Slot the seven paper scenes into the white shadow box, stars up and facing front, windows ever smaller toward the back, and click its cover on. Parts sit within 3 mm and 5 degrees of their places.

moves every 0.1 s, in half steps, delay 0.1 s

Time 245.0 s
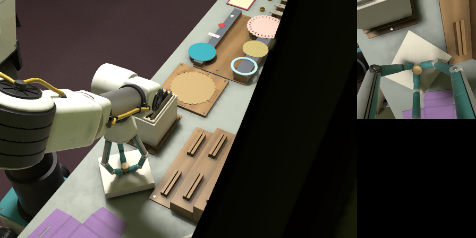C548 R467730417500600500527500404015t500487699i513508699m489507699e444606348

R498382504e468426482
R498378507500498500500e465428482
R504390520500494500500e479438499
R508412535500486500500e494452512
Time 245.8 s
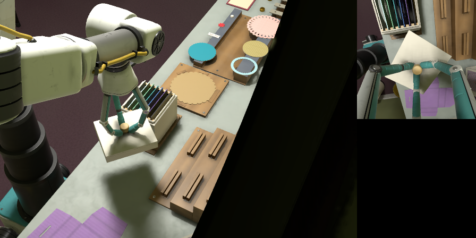C548 R469699424500600499540499409015t500487699i513508699m489507699e441587350

R517500566500458500500
R517500566500456500500
R517502569500458500500
R516504567500458500500
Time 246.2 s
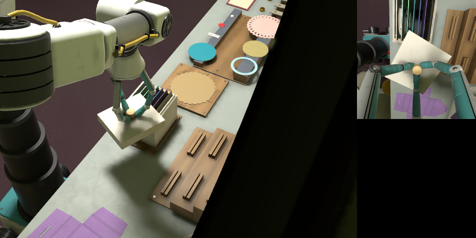C548 R472699435500600499563500422015t500487699i513508699m489507699e448589358

R516502567502458499500
R516502564502458499500e529510549
R514502555502464499500
R510500544499472498500
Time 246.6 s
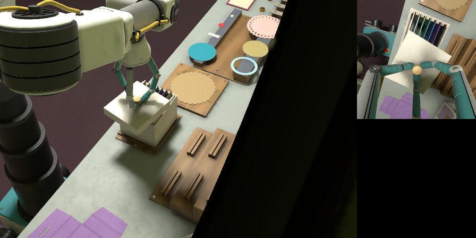C548 R475700446500600500581500441015t500487699i513508699m489507699e454592368

R506500526
hold
Rt500519493i474486488
hold
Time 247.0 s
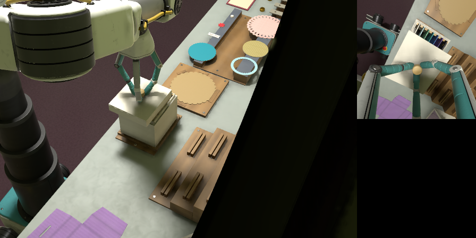C548 R477700452500600499588499452015t500487699i513508699m489507699e457593373

hold
R509500521500498500500
R517502540499498498500
R521512548
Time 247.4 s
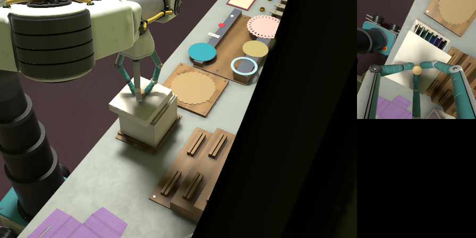C548 R477700452500600499588499452015t500487699i513508699m488507699e457593373

R517522540497498497500
R509528524
R503526510
R500522503
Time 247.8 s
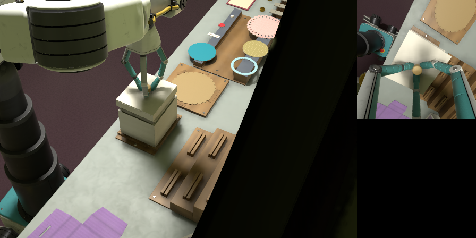C548 R480703459501600498588498453015t500487699i513508699m488507699e461596381

R500518503
R498512504i474485488m526486488
hold
hold
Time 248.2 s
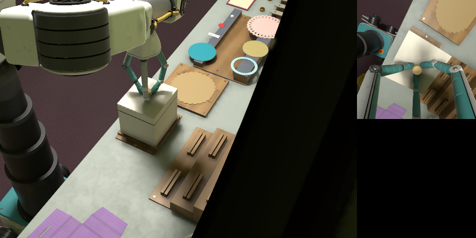C548 R480707459502600498588498453014t500487699i513508699m488507699e461598381

hold
R498504501
R500508503
R498512501
R500516503
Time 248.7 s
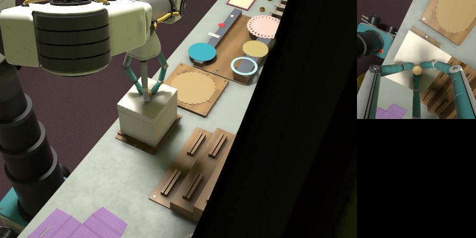C548 R480707459502600498588498453014t500488699i513508699m489507699e461598381

R500520503
R500520500
R500520500
hold
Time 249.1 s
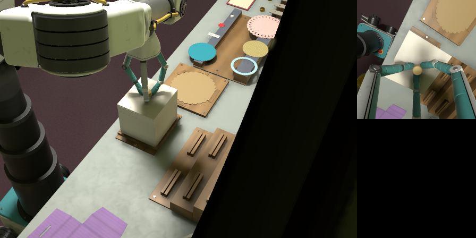C548 R480708459502600499588498453014t500488698i513508699m489507699e462599381

R500512500
R500506500
R498500501
R498494501
hold
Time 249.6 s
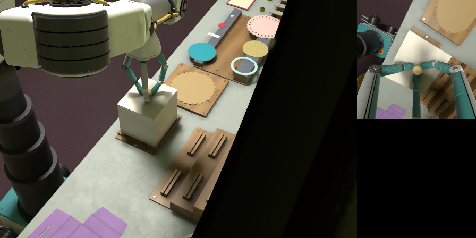C548 R480708459502600499588498453014t500488698i513508699m489507699e462599381

hold
hold
hold
R500498503t500510497i487492495m513492495
R500500503t500501500i500500501m500500501
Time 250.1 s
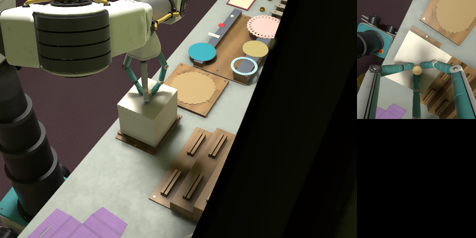C548 R480708459502600498588498453015t500488699i513508699m488507699e461598381

Rt500499500i501501500m499501500
Rt500498500i501501500m499501500
Rt500498499i502501499m499501499
R498496501t500498500i502501500m498501500
R498478501t500490500i508504500m491505500
R496458498i508504500m491505500
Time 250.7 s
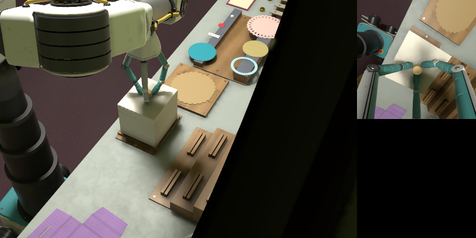C548 R480707459502600498588498453022t500484699i516510699m485509699e461598381

R491444492506500498500i505502500m494504500
R486440480513500494500m498501500e467464437
R480440462522500490500
R471442449530500486500
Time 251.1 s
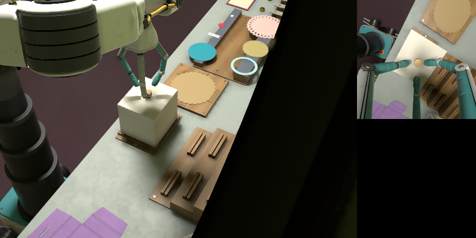C548 R479698457504600503588498453038t500475699i522513699m478513699e459593376

R465446441535500482500t500500501
R462448438536500484500
R464448439536500484500
R465450444534500485500
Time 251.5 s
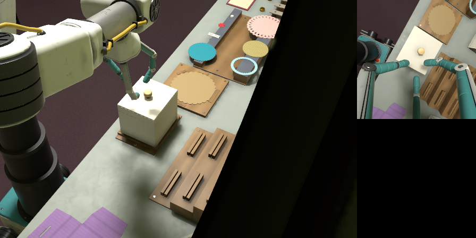C548 R474688447514596524588499452038t500475700i522513699m478513699e444591352

R471458454530500486500
R478468466522500490500
R489482483
hold
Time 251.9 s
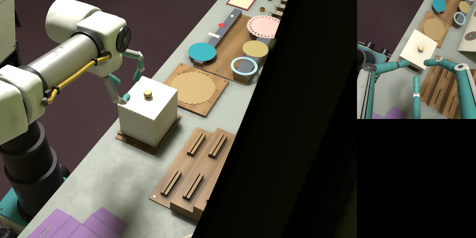C548 R470681440522589540588500452038t500475700i522513699m478513699e424596332

R498498504500500500500
hold
hold
R500498503
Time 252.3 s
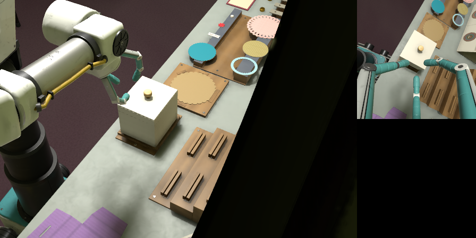C548 R470680440522588541588500452038t500475700i522513699m478513699e421597330

hold
hold
hold
hold
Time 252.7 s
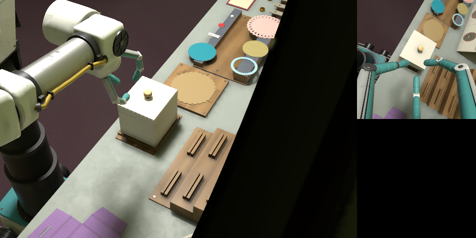C548 R470680440522588541588500452038t500475700i522513699m478513699e421597330

hold
hold
hold
hold
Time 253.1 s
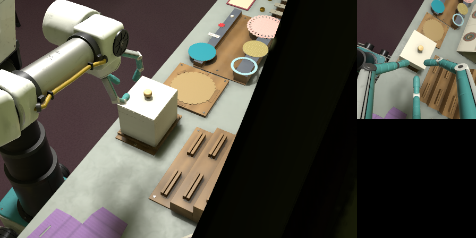C548 R470680440522588541588500452038t500475700i522513699m478513699e421597330

hold
hold
hold
hold
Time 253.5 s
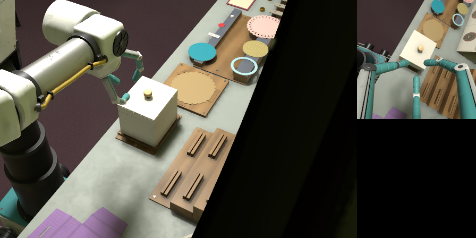C548 R470680440522588541588500452038t500475700i522513699m478513699e421597330

done
